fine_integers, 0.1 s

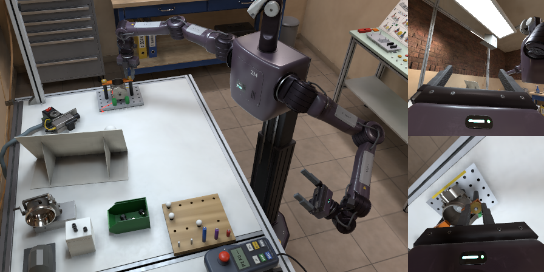R 321 -739 146, 0 0 -100, -67 74 0, 25. L 250 443 319, 45 -69 57, -84 -55 0, 110. Base. Camera 1052 953 1282, -45 -61 -65, -82 57 3
32093,-73860,14619,-11313,29276,-5,2500,25013,44278,31922,10253,-5543,19478,11000,0,0,0

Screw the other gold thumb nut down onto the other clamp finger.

32030,-73850,14710,-6730,30665,7,1493,24989,44277,31946,10248,-5544,19483,11000,5,3,-1
